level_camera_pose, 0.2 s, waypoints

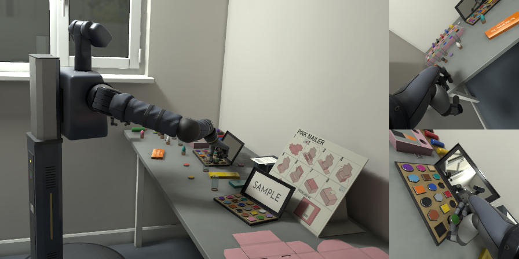R 147 643 1949, 3 100 3, 71 -4 71, 13, tips 17 26 106, 18 65 108, 7 43 70, -10 40 63, -21 39 56. L -362 579 2271, 2 100 4, -97 3 -25, 22, tips 16 -21 106, 17 -72 108, 6 -43 74, -9 -40 66, -21 -39 59. Base. Camera 659, 2 24 97, 100 -6 0
R537661737503600503571496571013t500500500i500500500m500500500r500500500l500500500 L409645818502600504403503475022t500500500i500500500m500500500r500500500l500500500 B500500500

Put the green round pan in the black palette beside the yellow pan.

R537662737503600503571496571011t500500499i501499499m500500501l500500501 Ll499500499
